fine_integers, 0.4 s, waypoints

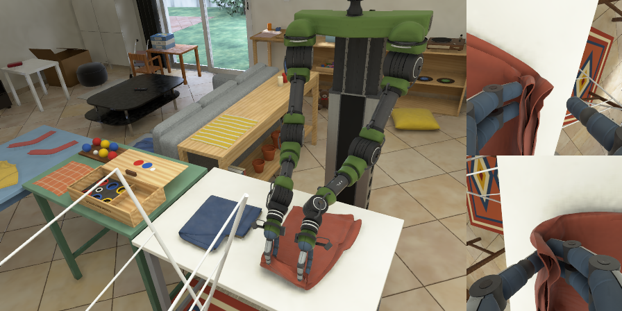R 821 -22 849, 46 8 -89, -87 -15 -47, 0, tips 0 -5 145, 12 10 148, -12 11 148. L 825 109 852, 52 8 -85, 84 12 53, 46, tips 0 32 145, 12 -31 147, -12 -31 147. Base. Camera 1599 426 1852, -69 -50 -52, -53 84 -9
82118,-2205,84873,-20912,17693,-4381,0,0,-485,14519,1151,1015,14797,-1152,1071,14759,82493,10855,85166,17823,20529,5870,4635,0,3225,14542,1152,-3108,14657,-1152,-3131,14660,0,0,0

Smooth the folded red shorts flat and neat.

82123,-2185,84898,-20907,17688,-4387,0,0,2578,12475,1152,-1695,13329,-1152,-1536,13368,80812,15428,88955,17730,20980,5684,4613,0,3296,14513,1151,-3075,14658,-1152,-3196,14641,3,0,-1
